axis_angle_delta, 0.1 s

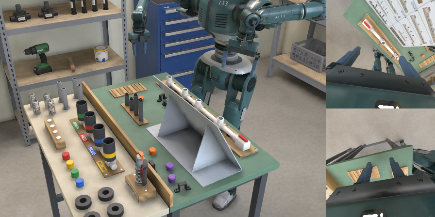R 269 -380 151, -1 0 -100, -96 27 1, 50. L 373 354 339, 7 -7 -99, 34 -94 9, 110. Base. Camera 1554 1145 997, -59 -61 -52, -72 69 1

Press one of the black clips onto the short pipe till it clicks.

right position: 0.0 0.0 0.0
left position: -0.8 2.1 -1.8; rotation: -0.58 -0.01 0.82 6.1
